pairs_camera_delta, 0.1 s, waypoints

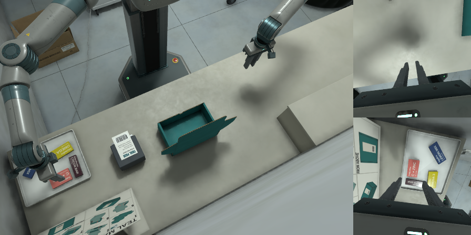R -478 210 1075, -5 36 93, -48 -83 30, 72. L 349 -255 1288, -5 36 93, -90 38 -20, 24. Base. Camera 2084, 5 -36 -93

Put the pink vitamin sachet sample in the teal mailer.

R: position x=-7 y=+1 z=+2 rotation rx=-0.1 ry=+0.0 rz=-0.5 | L: position x=-7 y=-1 z=-3 rotation rx=+0.0 ry=+0.3 rz=-0.1 | base forward=-11 left=-37 turn_left=+0.7
